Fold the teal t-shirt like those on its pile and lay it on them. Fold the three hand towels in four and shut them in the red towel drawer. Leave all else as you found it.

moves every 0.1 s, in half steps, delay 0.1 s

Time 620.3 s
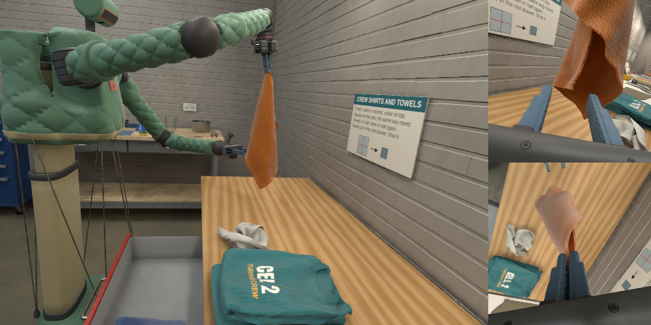C514 R525480591517599502568487572003e462463481 L509578620572491431431500428045e368587734

hold
hold
hold
hold
hold
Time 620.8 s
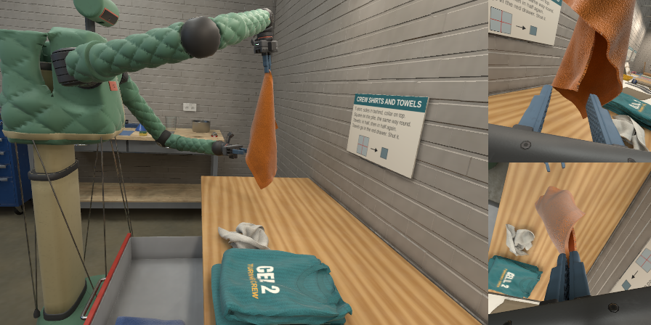C514 R525480591517599502568487572003e462463481 L509578620572491431431500428045e368587734

hold
hold
hold
hold
hold
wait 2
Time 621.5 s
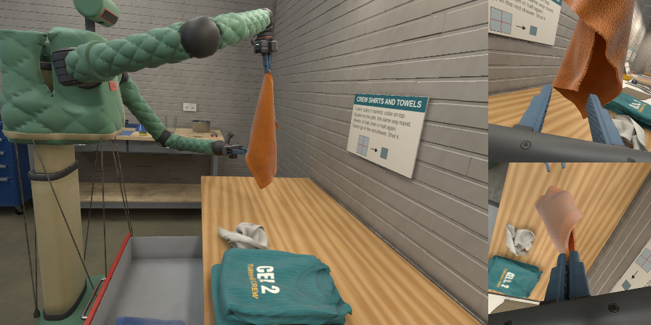C514 R525480591517599502568487572003e462463481 L509578620572491431431500428045e368587734

hold
hold
hold
hold
hold
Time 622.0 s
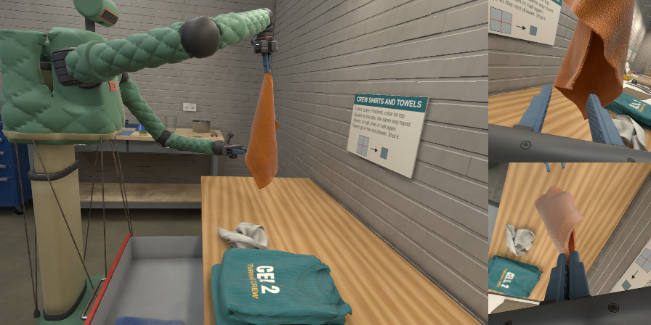C514 R525480591517599502568487572003e462463481 L509578620572491431431500428045e368587734

hold
hold
hold
hold
hold
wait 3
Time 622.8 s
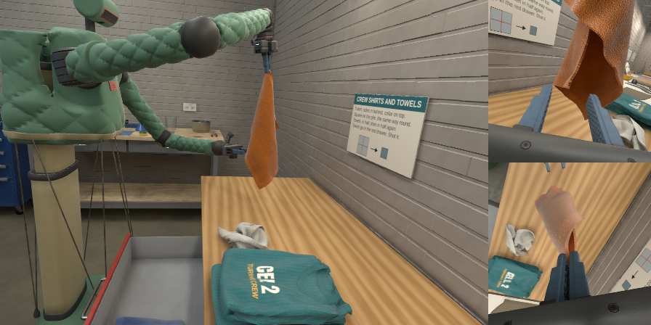C514 R525480591517599502568487572003e462463481 L509578620572491431431500428045e368587734

hold
hold
hold
hold
hold
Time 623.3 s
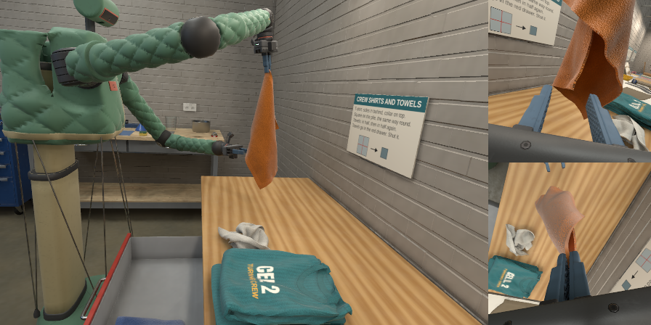C514 R525480591517599502568487572003e462463481 L509578620572491431431500428045e368587734

hold
hold
hold
hold
hold
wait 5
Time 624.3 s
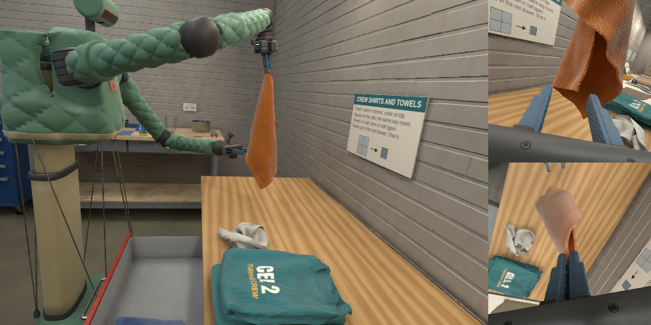C514 R525480591517599502568487572003e462463481 L509578620572491431431500428045e368587734

hold
hold
hold
hold
hold
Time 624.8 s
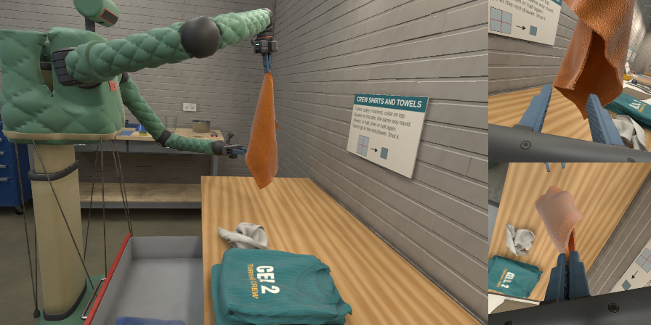C514 R525480591517599502568487572003e462463481 L509578620572491431431500428045e368587734

hold
hold
hold
hold
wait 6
L519494479
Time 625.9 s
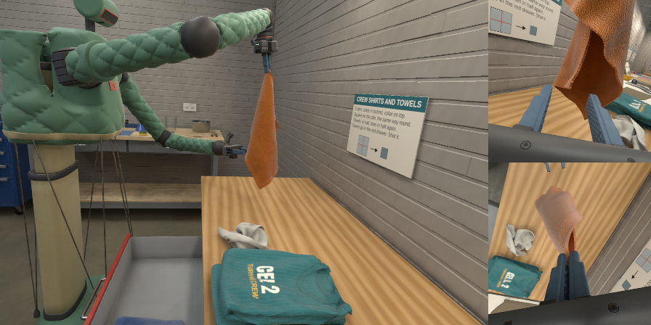C514 R525480591517599502568487572003e462463481 L509578620572491431431500428045e368587734

L538492461
L543490455
L536494462
L529494469
L524494474
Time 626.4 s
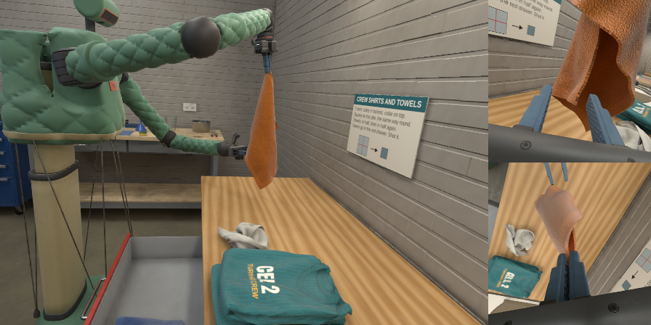C514 R525480591517599502568487572003e462463481 L518577611572491431431500428045e378587728

L521494478
L518494483
L514494484
L510496488
L505496493
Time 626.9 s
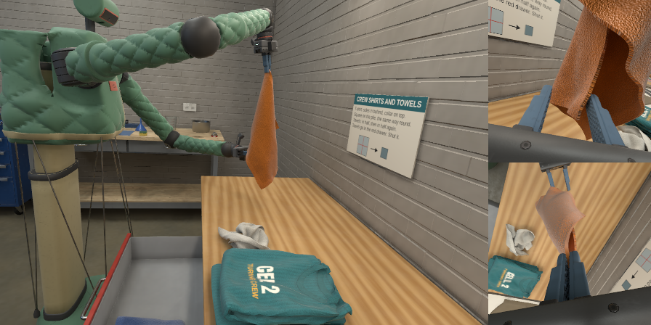C514 R525480591517599502568487572003e462463481 L524577606572491431431500428045e385586723

hold
hold
hold
hold
hold
hold
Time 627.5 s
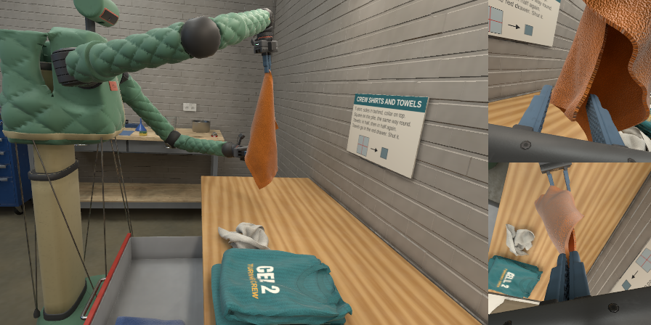C514 R525480591517599502568487572003e461463481 L524577605572491431431500428045e386585723

L498494500
hold
hold
hold
hold
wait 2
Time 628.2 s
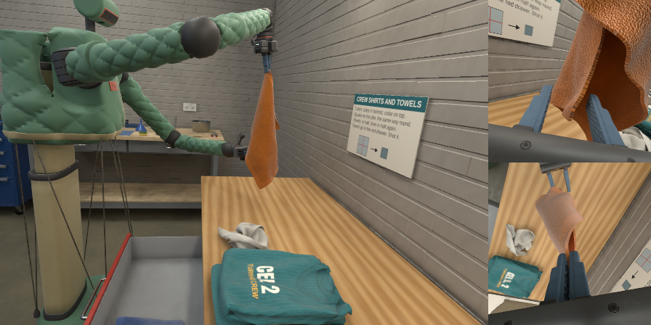C514 R525480591517599502568487572003e462463481 L524576605572491431431500428045e386585723

hold
hold
hold
hold
hold
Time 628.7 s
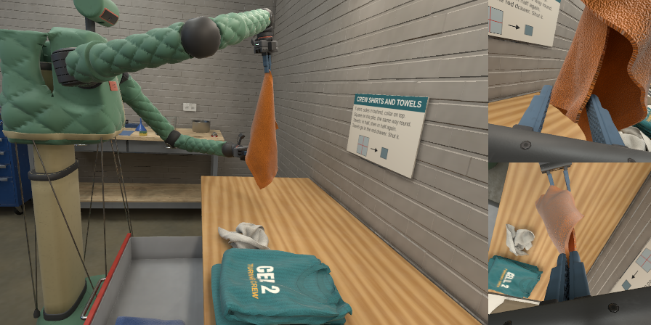C514 R525480591517599502568487572003e462463481 L524576605572491431431500428045e386585723

hold
hold
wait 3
L498496500500500500484
hold
hold
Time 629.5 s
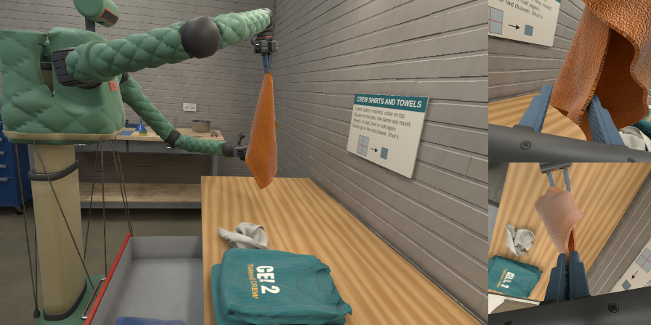C514 R525480591517599502568487572003e462463481 L524576605572491431431500428045e386585723

hold
L496496501500500500483
hold
hold
hold
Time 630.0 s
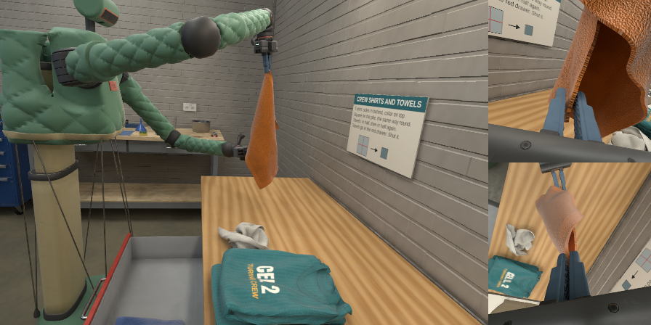C514 R525480591517599502568487572003e462463481 L524576605572491431431500428012e386585723

L498496500500500500494
L498496500500500500494
L498496500500500500504
hold
L498496500500500500495
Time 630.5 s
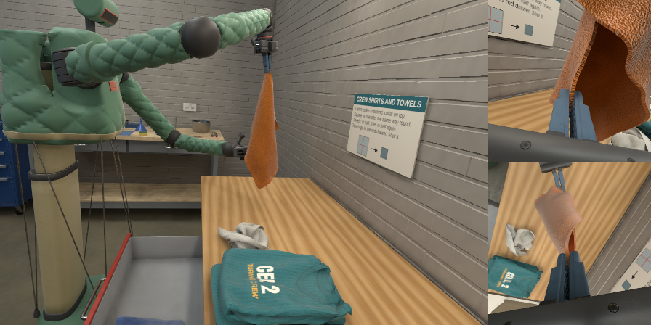C514 R525480591517599502568487572003e462463481 L524576605572491431431499428006e386585723

hold
hold
hold
hold
hold
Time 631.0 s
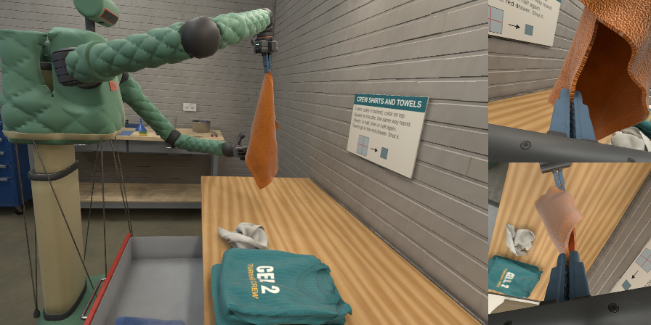C514 R525480591517599502568487572003e462463481 L524576605572491431431499428003e386585723

hold
R491500495502494498500 L491496506502502502500
R484502490501488496500 L482496513505506503500
R482502487501484496500 L479494518507512505500
R480502487501484496500 L477492520507518505500e514460534
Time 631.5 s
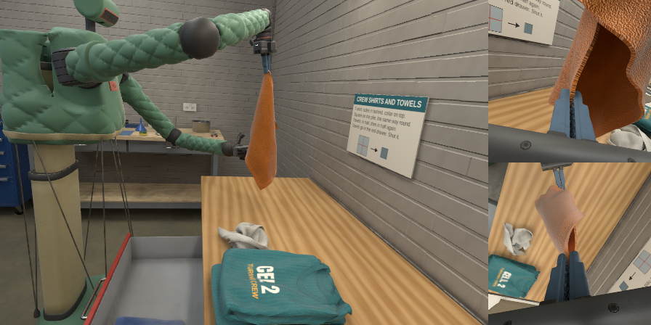C514 R524480590518598504564485575003e461463479 L523576607571493430430499429003e387581727

R481502485501482496500 L475488520507526505500
R479504485501480496500 L473488523507530505500
R479504483501478496500 L473490523507534505500
R475504484501476496500e493514481 L471486523507536505500
R475502482501476496500e490512477 L469486523507536503500
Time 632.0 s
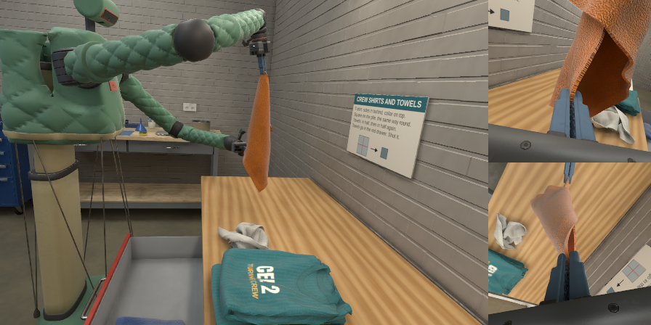C514 R519482586521597508550482585003e458466472 L517575612554501416416500446003e388571738

R475502482501476494500 L470484525509536503500
R473506480501474494500 L468482525511536504500
R473506480501472494500 L466482528515532504500e527448520
R473506480501470494500 L466480528519526503500
R471508480501470494500 L464480530521522505500
